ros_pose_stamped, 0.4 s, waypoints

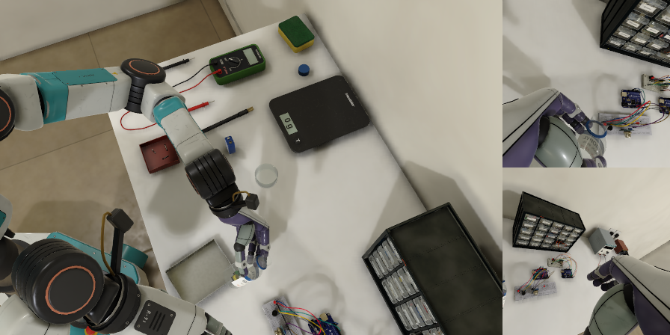R 505 34 359, 0 0 -100, 100 0 0, 93, tips 15 -10 122, 21 103 119, 4 105 123, -13 105 119, -28 101 98. L 535 188 113, 34 -80 -49, -38 -59 71, 41, tips 16 -17 122, 21 -72 123, 4 -73 123, -12 -73 119, -28 -68 108. Camera 622 22 999, -18 37 -91, 92 38 -2
right_pose: {position: {x: 0.5052, y: 0.0343, z: 0.3588}, orientation: {x: -0.707, y: -0.707, z: 0.001, w: 0.000}}
right_gripper: {position: 0.0931}
right_thumb: {thumb_x: 0.0148, thumb_y: -0.0097, thumb_z: 0.1220}
right_index: {index_x: 0.0213, index_y: 0.1034, index_z: 0.1191}
right_middle: {middle_x: 0.0039, middle_y: 0.1051, middle_z: 0.1229}
right_ring: {ring_x: -0.0126, ring_y: 0.1054, ring_z: 0.1195}
right_little: {little_x: -0.0284, little_y: 0.1015, little_z: 0.0984}
left_pose: {position: {x: 0.5352, y: 0.1884, z: 0.1134}, orientation: {x: 0.857, y: -0.092, z: 0.245, w: 0.443}}
left_gripper: {position: 0.0411}
left_thumb: {thumb_x: 0.0158, thumb_y: -0.0166, thumb_z: 0.1221}
left_index: {index_x: 0.0211, index_y: -0.0719, index_z: 0.1233}
left_middle: {middle_x: 0.0038, middle_y: -0.0734, middle_z: 0.1229}
left_ring: {ring_x: -0.0125, ring_y: -0.0733, ring_z: 0.1190}
left_little: {little_x: -0.0278, little_y: -0.0677, little_z: 0.1077}

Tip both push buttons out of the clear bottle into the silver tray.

right_pose: {position: {x: 0.5050, y: 0.0341, z: 0.3594}, orientation: {x: -0.707, y: -0.707, z: 0.000, w: 0.000}}
left_pose: {position: {x: 0.4544, y: 0.1526, z: 0.0992}, orientation: {x: 0.843, y: -0.010, z: 0.134, w: 0.520}}
left_gripper: {position: 0.0267}
left_thumb: {thumb_x: 0.0166, thumb_y: -0.0270, thumb_z: 0.1202}
left_index: {index_x: 0.0211, index_y: -0.0655, index_z: 0.1228}
left_middle: {middle_x: 0.0042, middle_y: -0.0699, middle_z: 0.1225}
left_ring: {ring_x: -0.0124, ring_y: -0.0725, ring_z: 0.1190}
left_little: {little_x: -0.0277, little_y: -0.0676, little_z: 0.1077}
